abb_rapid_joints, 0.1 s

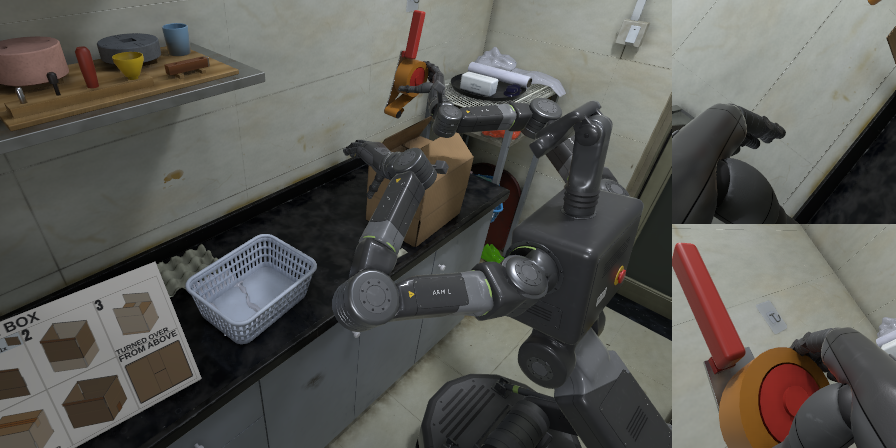R joints 119 31 -96 96 2 -96 154, 679 -198 478, 100 1 -1, 1 -90 44, 96, tips 15 -11 123, 20 106 123, 3 106 126, -13 103 122, -28 100 105. L joints 120 67 -74 130 62 -68 46, 496 209 372, 57 0 -82, -77 34 -54, 96, tips 15 12 123, 21 -101 126, 4 -106 126, -13 -107 122, -27 -102 103. Torso joints 183. Base. Camera -160 933 934, 58 -56 -60, -69 -73 2
T_ROB_R: MoveAbsJ [119.1,31.4,-96.1,95.9,1.6,-96.4,154.2], vmax, fine, tool0;
T_ROB_R: g_MoveTo 96.0;
T_ROB_R: Set_thumb [15.4,-10.8,122.9];
T_ROB_R: Set_index [20.2,105.7,123.0];
T_ROB_R: Set_middle [3.1,105.7,125.9];
T_ROB_R: Set_ring [-12.9,103.1,122.1];
T_ROB_R: Set_little [-27.8,99.9,104.7];
T_ROB_L: MoveAbsJ [120.4,66.5,-74.3,129.7,61.8,-68.5,45.9], vmax, fine, tool0;
T_ROB_L: g_MoveTo 96.0;
T_ROB_L: Set_thumb [15.0,12.5,122.9];
T_ROB_L: Set_index [21.1,-101.3,125.6];
T_ROB_L: Set_middle [4.4,-106.0,125.6];
T_ROB_L: Set_ring [-12.5,-107.1,121.7];
T_ROB_L: Set_little [-27.2,-102.1,103.4];
Set_torso [183.0];
Set_base [0.0,0.0,0.0];

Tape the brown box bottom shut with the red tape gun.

T_ROB_R: MoveAbsJ [118.6,40.3,-95.2,101.1,0.3,-92.5,154.1], vmax, fine, tool0;
T_ROB_R: g_MoveTo 86.0;
T_ROB_R: Set_thumb [14.3,23.1,124.9];
T_ROB_R: Set_index [16.9,84.2,127.0];
T_ROB_R: Set_middle [6.1,83.7,126.7];
T_ROB_R: Set_ring [-11.0,93.2,123.4];
T_ROB_R: Set_little [-27.5,100.5,104.3];
T_ROB_L: MoveAbsJ [120.3,66.7,-74.4,129.7,61.8,-68.3,45.8], vmax, fine, tool0;
T_ROB_L: Set_thumb [15.0,12.4,123.0];
T_ROB_L: Set_index [21.3,-104.8,124.2];
T_ROB_L: Set_middle [4.4,-105.3,125.2];
T_ROB_L: Set_ring [-12.4,-106.6,121.1];
T_ROB_L: Set_little [-27.8,-104.5,101.9];
Set_base [0.0,-0.1,0.0];
